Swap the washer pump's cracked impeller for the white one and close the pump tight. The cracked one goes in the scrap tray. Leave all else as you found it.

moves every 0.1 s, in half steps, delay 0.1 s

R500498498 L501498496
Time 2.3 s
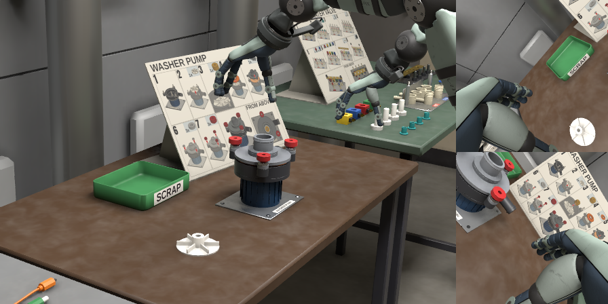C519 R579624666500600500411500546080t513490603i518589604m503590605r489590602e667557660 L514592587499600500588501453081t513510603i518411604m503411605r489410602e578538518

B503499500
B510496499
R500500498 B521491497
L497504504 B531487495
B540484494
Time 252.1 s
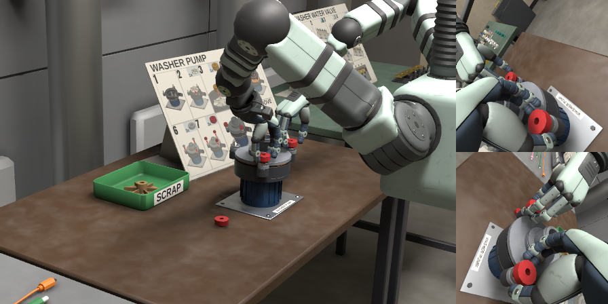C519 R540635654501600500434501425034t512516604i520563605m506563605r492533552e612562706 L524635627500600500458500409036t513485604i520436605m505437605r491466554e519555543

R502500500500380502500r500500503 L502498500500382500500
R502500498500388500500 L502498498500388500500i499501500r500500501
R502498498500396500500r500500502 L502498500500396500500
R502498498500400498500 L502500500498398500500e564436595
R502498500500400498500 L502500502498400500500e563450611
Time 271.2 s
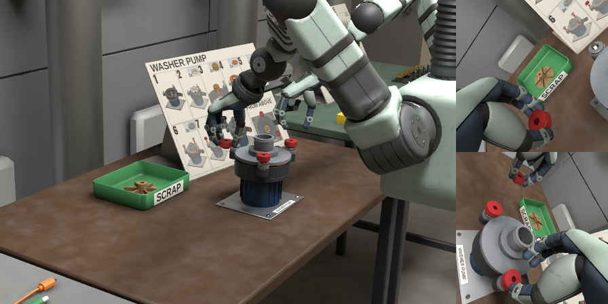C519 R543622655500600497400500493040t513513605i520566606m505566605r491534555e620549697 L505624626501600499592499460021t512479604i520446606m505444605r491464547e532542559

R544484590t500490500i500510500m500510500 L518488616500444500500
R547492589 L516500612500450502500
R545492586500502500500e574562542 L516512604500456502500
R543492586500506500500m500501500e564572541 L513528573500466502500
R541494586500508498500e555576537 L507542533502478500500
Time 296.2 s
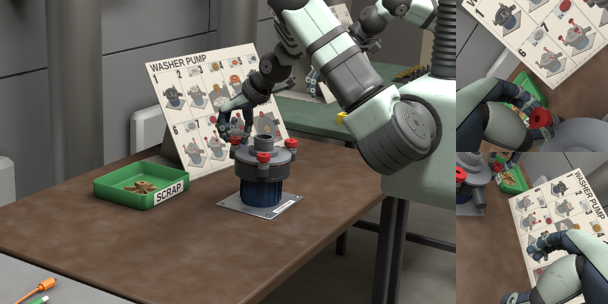C519 R565618701501600497400501502060t513503605i520576606m505576605r491534555e652579714 L509635654500600499575499434023t514477604i520442605m505443605r491466553e528550580

L502500498502622498500r500500498
L500500498502624498500m500507498r500500498
L500500498502624498500
L500500498502622500500t499489497i500504499r500499498
L502500498502624500500t499487497i500505499r500499498
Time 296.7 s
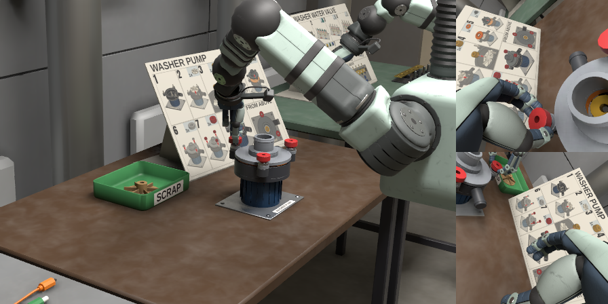C519 R564618701501600497400501502060t513503605i520576606m505576605r491534555e653580714 L509635655501600499475499403022t513477604i519443605m505443605r491466550e516559568

L502500498502624500500
L503500496502622498500r500499498
L503500496500622498500
L503500496500624500500
L505500497500622500500
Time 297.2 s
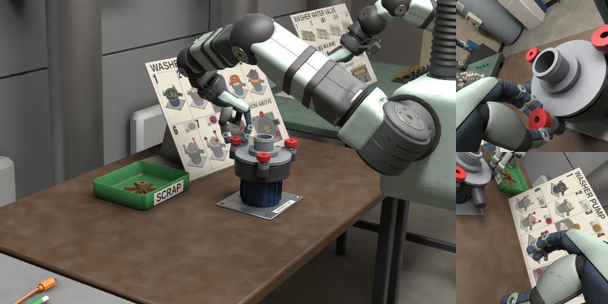C519 R564618702501600497400501502060t513503605i520576606m505576605r491534555e653580714 L509635655500600500402500480022t512478604i520443605m505443605r491465547e518570590

L505500497500614500500t500490497i499503499m500505498r500499500
L505500497500572500500t500496500i500501500m500502500r500499500
L505498495500518500500t501500500i500499500m500499500r500501500
L505500495498456500500t499500500r500501500
L503500494498406500500t500500499i500498500m500498500
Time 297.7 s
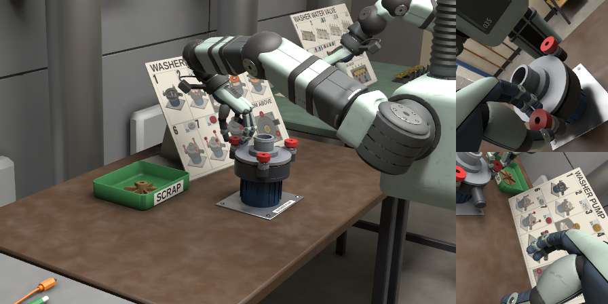C519 R565618702501600497400501502060t513503605i520576606m505576605r491534555e653580714 L509635655500600500402500521026t512481605i520443605m505442605r491465547e521576600

L501498496500380500500m500498500
L501496496500374502500t501502500i500496500m500496500
L502498498498376502500t501505500i500496500m500495500r500501502e478456397
L502498498500376500500m500497500r500501504
L500498498500378500500t500503500i500498500r500500506
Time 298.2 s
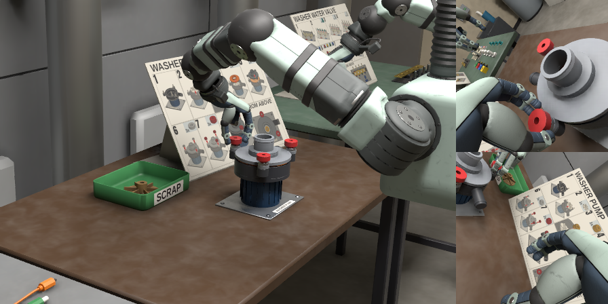C519 R565618702501600496400501502060t513503605i520576606m505576605r491534555e653580714 L509635655500600499437500422034t513484604i520438605m505437605r491466549e515563574

L500496498500378500500r500501505
L502498498500378502500r500500504
L502498498500380502500
L500498500498378502500r500500502
L500498500498378502500e556466578
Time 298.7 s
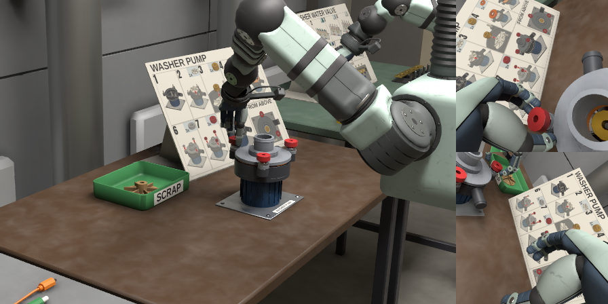C519 R565618701501600497400501502060t513503605i520576606m505576605r491534555e653580714 L509635654501600499541499409036t512485604i520437605m505437605r491466555e522553570

L500500500500376502500
L500500500500376502500t500498500i500501500m500502500
L500498500500378502500t500495500i500505500m500505500
L502498500500384502500m500505500
L504498499500426502500t500495500i500505500m500505500
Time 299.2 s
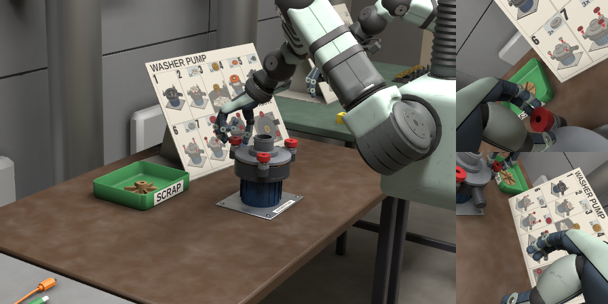C519 R565618702501600497400501502060t513503605i520576606m505576605r491534555e653580714 L509635655500600500599500484030t513482604i520440605m505440605r491466556e536551592

L502500498498480500500t500496500i500505500m500505500
L501500496500544498500t500496500i499500500m500501500
L501500494500594498500t500499500i500501500m500502499
L503500494502618498500t500494498i500503499m500503498r500500499e426484393
L501500496502624498500t500489497i500507498m500506497r500500497
